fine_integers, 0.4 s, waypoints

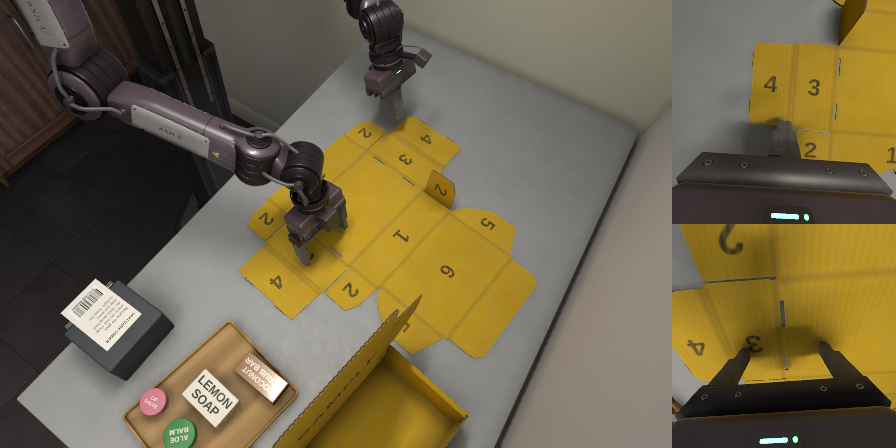R 470 -120 16, 22 0 -98, 0 100 0, 100. L 393 213 58, 34 -1 -94, -3 -100 0, 0. Base. Camera 760 -433 834, -32 38 -87, 76 65 1
46981,-11965,1646,27,29238,7,9998,39298,21315,5834,30883,-441,5484,0,0,0,0

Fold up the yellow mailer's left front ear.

46753,-11916,608,-74,29306,-1,10000,36813,21125,1438,30889,-409,5465,26,0,-7,0
